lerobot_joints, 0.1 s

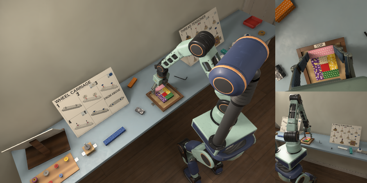R joints -28 30 -5 118 1 23 12, 469 179 36, 17 3 -98, 19 -98 0, 95. Torso joints 336. Base. Camera -335 613 1217, 58 -19 -79, -44 -89 -10
{"j1.pos": -27.7, "j2.pos": 29.6, "j3.pos": -5.0, "j4.pos": 117.7, "j5.pos": 0.6, "j6.pos": 22.9, "j7.pos": 11.9, "grip.pos": 69, "t1.pos": 335.8, "forward.pos": 0.0, "left.pos": 0.0, "turn_left.pos": 0.0}

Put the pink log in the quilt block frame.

{"j1.pos": -27.7, "j2.pos": 30.1, "j3.pos": -4.9, "j4.pos": 117.6, "j5.pos": 0.6, "j6.pos": 22.5, "j7.pos": 11.9, "grip.pos": 64, "t1.pos": 335.8, "forward.pos": -0.1, "left.pos": 0.0, "turn_left.pos": 0.0}
